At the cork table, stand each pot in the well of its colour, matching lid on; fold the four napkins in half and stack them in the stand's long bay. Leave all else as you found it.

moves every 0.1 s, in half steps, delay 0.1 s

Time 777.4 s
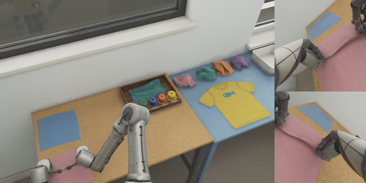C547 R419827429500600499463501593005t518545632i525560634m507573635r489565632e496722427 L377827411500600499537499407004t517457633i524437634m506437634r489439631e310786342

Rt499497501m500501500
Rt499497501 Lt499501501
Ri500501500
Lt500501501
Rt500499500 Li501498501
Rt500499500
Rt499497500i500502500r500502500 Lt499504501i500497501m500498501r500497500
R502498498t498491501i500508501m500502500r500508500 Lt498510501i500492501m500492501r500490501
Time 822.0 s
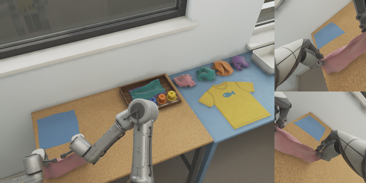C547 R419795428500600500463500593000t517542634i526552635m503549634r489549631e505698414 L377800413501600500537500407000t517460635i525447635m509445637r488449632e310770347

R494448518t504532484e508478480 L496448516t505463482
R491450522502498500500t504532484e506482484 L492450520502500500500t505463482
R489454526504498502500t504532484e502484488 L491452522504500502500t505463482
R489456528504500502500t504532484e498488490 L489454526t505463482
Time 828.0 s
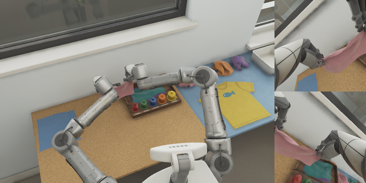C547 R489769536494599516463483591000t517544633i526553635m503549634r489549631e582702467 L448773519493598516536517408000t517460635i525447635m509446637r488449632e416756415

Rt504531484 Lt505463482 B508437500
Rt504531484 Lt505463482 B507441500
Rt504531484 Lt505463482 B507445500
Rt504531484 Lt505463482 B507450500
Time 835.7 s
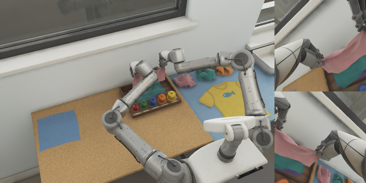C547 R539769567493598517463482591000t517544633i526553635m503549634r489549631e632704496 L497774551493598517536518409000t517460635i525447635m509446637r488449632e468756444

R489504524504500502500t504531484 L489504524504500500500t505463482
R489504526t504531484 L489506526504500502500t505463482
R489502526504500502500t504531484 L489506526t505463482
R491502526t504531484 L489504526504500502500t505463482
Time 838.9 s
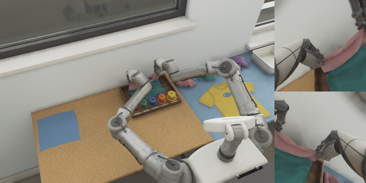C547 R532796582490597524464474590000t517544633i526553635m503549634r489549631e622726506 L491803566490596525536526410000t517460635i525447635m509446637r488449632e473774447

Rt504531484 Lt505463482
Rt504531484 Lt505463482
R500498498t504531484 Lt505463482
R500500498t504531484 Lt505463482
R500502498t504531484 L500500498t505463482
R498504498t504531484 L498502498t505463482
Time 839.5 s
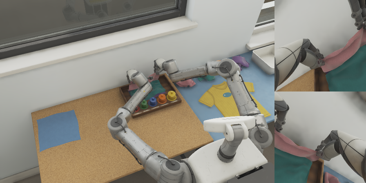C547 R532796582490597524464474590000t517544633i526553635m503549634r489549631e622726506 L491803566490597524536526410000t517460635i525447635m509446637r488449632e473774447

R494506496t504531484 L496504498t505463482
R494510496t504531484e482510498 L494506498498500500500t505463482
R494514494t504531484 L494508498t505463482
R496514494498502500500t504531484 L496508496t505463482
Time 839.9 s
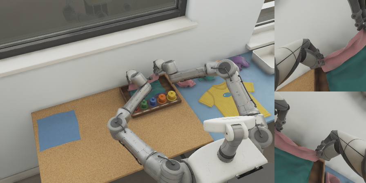C547 R531798582491597524464474590000t517544633i526553635m503549634r489549631e620727506 L490804566490597524536526410000t517460635i525447635m509446637r488449632e473774447

R500516492496502500500t504531484 L498508494498500500500t505463482
R504516490496500498500t504531484 L500510494t505463482
R506518490496500498500t504531484 L502510494496500498500t505463482
R504518490496500498500t504531484 L502510494496500498500t505463482
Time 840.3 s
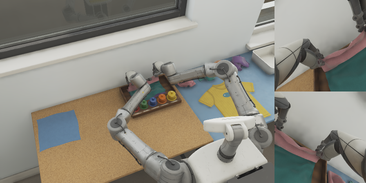C547 R530802581491597522464476590000t517544633i526553635m503549634r489549631e619729506 L489807565491597522536524410000t517460635i525447635m509446637r488449632e473775447

R504518488496500498500t504531484 L502510494496500498500t505463482
R506516488496500498500t504531484 L504512492496500498500t505463482
R506514488496500498500t504531484 L504510492496500498500t505463482
R506514488496500498500t504531484 L504510492496500498500t505463482
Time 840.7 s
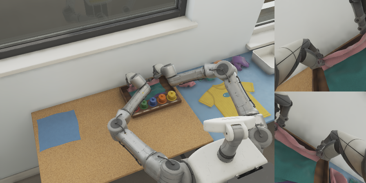C547 R531806579493598519464480591000t517544633i526553635m503549634r489549631e619730506 L489809564492598519536521409000t517460635i525447635m509446637r488449632e473776447

R506516488496500500500t504531484 L504510492496500498500t505463482
R508516486496500500500t504531484 L504510492496500500500t505463482
R508514486496500498500t504531484 L504508492496500500500t505463482e504500502
R508512486496500498500t504531484 L504508490496500498500t505463482e502498502
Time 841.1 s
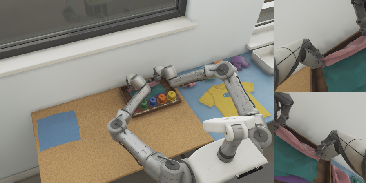C547 R532810576493599516464483592000t517544633i526553635m503549634r489549631e620731507 L490812563493598516536518409000t517459635i525448635m509445637r488449632e473777446

R506512484496500498500t504531484 L504508490496500498500t505463482e502500500
R508512484t504531484 L506508490496500498500t505463482
R508512484496500498500t504531484 L506508490496500498500t505463482
R508512486t504531484 L504508490496500498500t505463482
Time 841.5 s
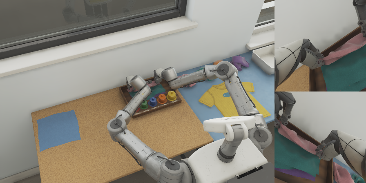C547 R533813573495599513464486592000t517544633i526553636m503549634r489549631e621731507 L490814561494599513536515408000t517459635i525447635m509445637r488449632e472777446

R508510486496500498500t504531484e494504500 L504506490496500498500t505463482
R508510486t504531484e494500498 L504504492496500498500t505463482
R504506488t504531484 L504502492t505463482
R502504492498500500500t504531484 L504502494498500500500t505463482
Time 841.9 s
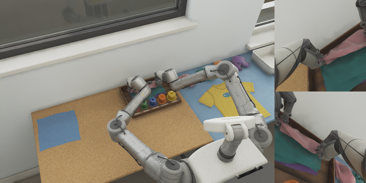C547 R534816570496599511463489592000t518544633i526553636m503549634r489549631e621731507 L491816559496599510537511408000t517459635i525447635m509445637r488449632e472777446

R504502494t504531484 L502500496t505463482
Rt504531484 Lt505463482
Rt504531484 Lt505463482
Rt504531484 Lt505463482
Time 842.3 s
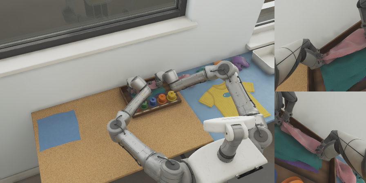C547 R535817569496599510463490592000t518544633i526553636m503549634r489549631e621731507 L491817558496599509537510408000t517459635i525447635m509445637r488449632e472777446

Rt504531484 Lt505463482
Rt504531484 Lt505463482
Rt504531484 Lt505463482
Rt504531484 Lt505463482
R502494498t504531484 L502496498t505463482
R502492498t504531484 L502494496t505463482
R502486498502500500500t504531484 L502490496t505463482
R500482498t504531484 L502488496502500500500t505463482
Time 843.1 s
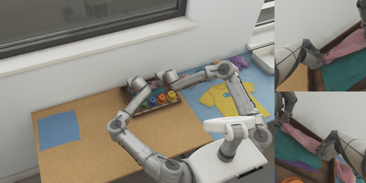C547 R535816569496599510463490592000t518544633i526553636m503549634r489549631e622731507 L491817558496599509537510408000t517459635i525447635m509445637r488449632e472777445

R502478500502500502500t504531484 L502484498t505463482
R502474500504500502500t504531484 L502482496504500502500t505463482
R502470500t504531484 L504478496t505463482
R502468500504500500500t504531484 L504478496t505463482
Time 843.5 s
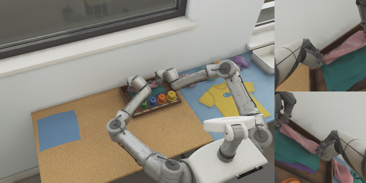C547 R535812570495599512463487592000t517544633i526553636m503549634r489549631e623728507 L492814558495599511537512408000t517459635i525447635m509445637r488449632e471776445

R502470500t504531484 L504478496504500500500t505463482
R502470502502500502500t504531484 L502480496504500502500t505463482
R500470502502500502500t504531484e496488494 L502480498502500502500t505463482
R500470504t504531484 L504480498502500500500t505463482
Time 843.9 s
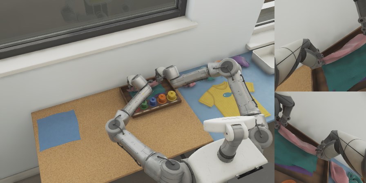C547 R535806570495599514463485592000t517544633i526553636m503549634r489549631e624725506 L492810558495599514537515408000t517459635i525447635m509445637r488449632e470775444

R500470504502500500500t504531484 L504480498502500500500t505463482
R500470504t504531484 L502478498t505463482
R500470506502500500500t504531484 L502478500t505463482
R500470506t504531484 L502478500t505463482
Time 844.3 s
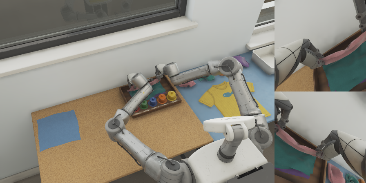C547 R534800572494599515463484592000t517544633i526553636m503549634r489549631e624722505 L492806558494599515537516408000t517459635i525447635m509445637r488449632e470774445

R500470506t504531484 L502478500502500502500t505463482
R500470506t504531484 L502478500t505463482
R500470506502500502500t504531484 L502480500t505463482
R500472506t504531484e490492494 L502480500t505463482
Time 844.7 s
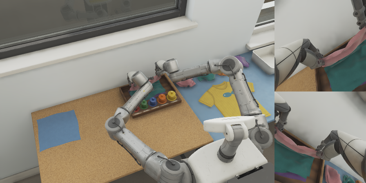C547 R534794573494599515463484592000t517544633i526553636m503549634r489549631e624719503 L492801558494599515537517408000t517459635i525447635m509445637r488449632e470772445

R500478504t504531484e488494494 L502482500t505463482
R500480502t504531484 L502486500502500500500t505463482
R500486502t504531484 L502490498t505463482e502492504
R502490500t504531484 L502492498t505463482
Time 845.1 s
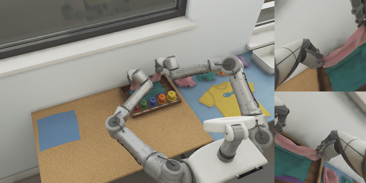C547 R534789575493598516463483591000t517544633i526553635m503549634r489549631e623717502 L492798559494599516537517409000t517459635i525447635m509445637r488449632e470770446

R502494498t504531484 Lt505463482
Rt504531484 Lt505463482
Rt504531484 Lt505463482
Rt504531484 Lt505463482
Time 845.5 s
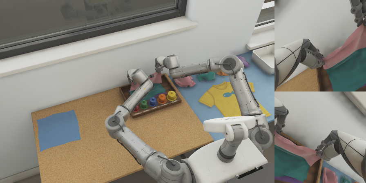C547 R534788575494598516464483591000t517544633i526553635m503549634r489549631e623716502 L493797559494598516537517409000t517459635i525447635m509445637r488449632e470769446

Rt504531484 Lt505463482
Rt504531484 Lt505463482
Rt504531484 Lt505463482
Rt504531484 Lt505463482
Rt504531484 Lt505463482
Rt504531484 Lt505463482
Rt504531484 Lt505463482
Rt504531484 Lt505463482
Rt504531484 Lt505463482
Rt504531484 Lt505463482
Rt504531484 Lt505463482
Rt504531484 Lt505463482
Rt504531484 Lt505463482
Rt504531484 Lt505463482
Rt504531484 Lt505463482
Rt504531484 Lt505463482
Rt504531484 Lt505463482
Rt504531484 Lt505463482
Rt504531484 Lt505463482
Rt504531484 Lt505463482
Rt504531484 Lt505463482
Rt504531484 Lt505463482
Rt504531484 Lt505463482
Rt504531484 Lt505463482
Rt504531484 Lt505463482
Rt504531484 Lt505463482
Rt504531484 Lt505463482
Rt504531484 Lt505463482
Rt504531484 Lt505463482
Rt504531484 Lt505463482
Rt504531484 Lt505463482
Rt504531484 Lt505463482
Rt504531484 Lt505463482
Rt504531484 Lt505463482
Rt504531484 Lt505463482
Rt504531484 Lt505463482
Rt504531484 Lt505463482
Rt504531484 Lt505463482
Rt504531484 Lt505463482
Rt504531484 Lt505463482
Rt504531484 Lt505463482
Rt504531484 Lt505463482
Rt504531484 Lt505463482
Rt504531484 Lt505463482
Rt504531484 Lt505463482
Rt504531484 Lt505463482
Rt504531484 Lt505463482
Rt504531484 Lt505463482
Rt504531484 Lt505463482
Rt504531484 Lt505463482
Rt504531484 Lt505463482
Rt504531484 Lt505463482
Rt504531484 Lt505463482
Rt504531484 Lt505463482
Rt504531484 Lt505463482
Rt504531484 Lt505463482
Rt504531484 Lt505463482
Rt504531484 Lt505463482
Rt504531484 Lt505463482
Rt504531484 Lt505463482
Rt504531484 Lt505463482
R502496500t504531484 L500496500t505463482
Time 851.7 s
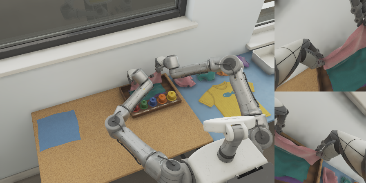C547 R534788575494598516464483591000t517544633i526553635m503549634r489549631e623716502 L492797559494598516537517409000t517459635i525447635m509445637r488449632e470769446

R500494502t504531484 L500494502t505463482
R500490504t504531484 L500490504t505463482
R500488506t504531484 L500486506t505463482
R500484510t504531484 L500484508t505463482
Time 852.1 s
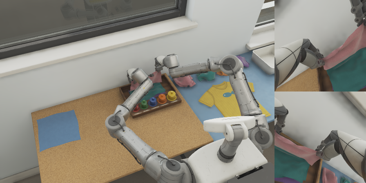C547 R533786576494599516464483592000t517544633i526553635m503549634r489549631e623717502 L492796560494599516537517409000t517459635i525447635m509445637r488449632e471768446

R498484512t504531484 L500484512t505463482
R496486514t504531484 L498484514t505463482
R496492516t504531484 L496488514t505463482
R496496520502500500500t504531484 L494492516t505463482
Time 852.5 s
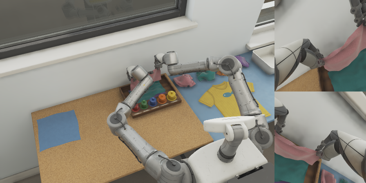C547 R533784579494599516463483592000t517544633i526553635m503549634r489549631e621717502 L492793563494599516537517408000t517459635i525447635m509445637r488449632e473766448

R494498520t504531484 L494496518t505463482
R494500518t504531484 L494496518t505463482
R496500514t504531484 L494498516t505463482
R498504506t504531484 L496500512t505463482
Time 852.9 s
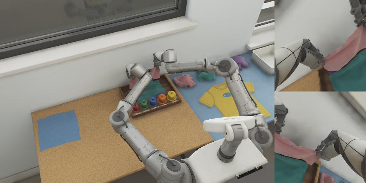C547 R531784584494598516463483591000t517544633i526553635m503549634r489549631e618720502 L490793567494599516537517408000t517459635i525447635m509445637r488449632e476765451

R502508498t504531484 L500506506t505463482
R506512488t504531484e496502500 L502510498t505463482
R508514482t504531484 L504512492t505463482
R508514482t504531484 L506514486t505463482
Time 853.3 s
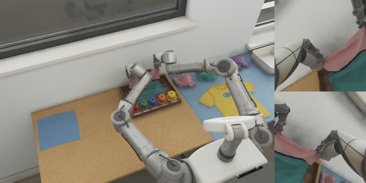C547 R531786584494598517463482591000t517544633i526553635m503549634r489549631e617721503 L490795568494599516537517409000t517459635i525447635m509445637r488449632e477766452

R508518482t504531484 L506516486t505463482
R508520484t504531484 L506518488t505463482
R508518486t504531484 L504518488t505463482
R506518488t504531484 L502518490t505463482
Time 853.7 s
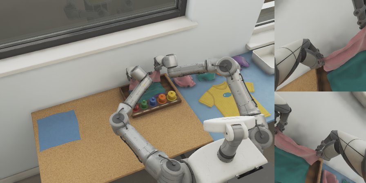C547 R533791580494598517463482591000t517544633i526553635m503549634r489549631e620720503 L491799566494598516537517409000t517459635i525447635m509445637r488449632e476769450

R504516488t504531484 L500516492t505463482
R502514490t504531484 L500514494t505463482
R502510490t504531484 L500510494t505463482
R502506492t504531484 L500506494t505463482
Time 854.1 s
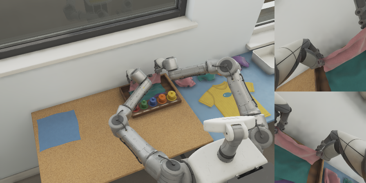C547 R533794579494598517463482591000t517544633i526553635m503549634r489549631e621722504 L490803565494598516537517409000t517459635i525447635m509445637r488449632e475771449

R502502496t504531484 Lt505463482
Rt504531484 L502498498t505463482
Rt504531484 Lt505463482
Rt504531484 Lt505463482
R502498496t504531484 Lt505463482
Rt504531484 Lt505463482
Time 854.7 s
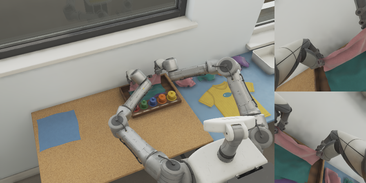C547 R533795578494598517463482591000t517544633i526553635m503549634r489549631e621722504 L490803564494598516537517409000t517459635i525448635m509445637r488449632e474772449

R502498498t504531484 Lt505463482
Rt504531484 Lt505463482
Rt504531484 Lt505463482
Rt504531484 Lt505463482
Rt504531484 Lt505463482
Rt504531484 Lt505463482
Rt504531484 Lt505463482
Rt504531484 Lt505463482
Rt504531484 Lt505463482
Rt504531484 Lt505463482
Rt504531484 Lt505463482
Rt504531484 Lt505463482
Rt504531484 Lt505463482
Rt504531484 Lt505463482
Rt504531484 Lt505463482
Rt504531484 Lt505463482
Rt504531484 Lt505463482
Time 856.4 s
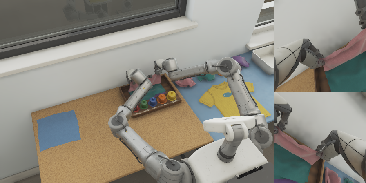C547 R533795578494598517463482591000t517544633i526553635m503549634r489549631e621722504 L490803564494598516537517409000t517460635i525448635m509445637r488449632e474772449

Rt504531484 Lt505463482
Rt504531484 Lt505463482
Rt504531484 Lt505463482
Rt504531484 Lt505463482
Rt504531484 Lt505463482
Rt504531484 Lt505463482
Rt504531484 Lt505463482
